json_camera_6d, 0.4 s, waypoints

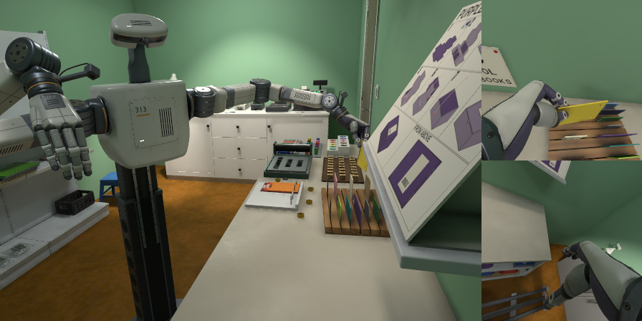R -321 7 625, 4 95 30, 64 20 -74, 96, tips 15 -12 123, 21 106 124, 4 106 125, -13 107 122, -28 104 102. L 475 -63 1266, -4 91 -42, -100 -7 -6, 0, tips 14 -41 125, 25 -52 126, 6 -54 125, -10 -41 58, -21 -40 52. Base. Camera 559, -5 -95 -29
{"right": {"position": [-0.321, 0.007, 0.625], "rotation": [0.765, -0.223, 0.604, 0.643, 0.199, -0.740], "gripper": 0.096, "thumb": [0.015, -0.012, 0.123], "index": [0.021, 0.106, 0.124], "middle": [0.004, 0.106, 0.125], "ring": [-0.013, 0.107, 0.122], "little": [-0.028, 0.104, 0.102]}, "left": {"position": [0.475, -0.063, 1.266], "rotation": [0.082, -0.414, -0.907, -0.996, -0.071, -0.058], "gripper": 0.000, "thumb": [0.014, -0.041, 0.125], "index": [0.025, -0.052, 0.126], "middle": [0.006, -0.054, 0.125], "ring": [-0.010, -0.041, 0.058], "little": [-0.021, -0.040, 0.052]}, "base": [0.000, 0.000, 0.000]}

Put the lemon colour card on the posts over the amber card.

{"right": {"position": [-0.322, 0.006, 0.626], "rotation": [0.765, -0.223, 0.604, 0.642, 0.198, -0.740], "gripper": 0.096, "thumb": [0.015, -0.012, 0.123], "index": [0.021, 0.106, 0.124], "middle": [0.004, 0.106, 0.125], "ring": [-0.013, 0.107, 0.122], "little": [-0.028, 0.104, 0.102]}, "left": {"position": [0.378, -0.042, 1.315], "rotation": [0.571, -0.494, -0.656, -0.820, -0.391, -0.418], "gripper": 0.000, "thumb": [0.017, -0.062, 0.116], "index": [0.021, -0.042, 0.122], "middle": [0.005, -0.046, 0.121], "ring": [-0.010, -0.041, 0.057], "little": [-0.021, -0.042, 0.051]}, "base": [0.000, 0.001, 0.000]}
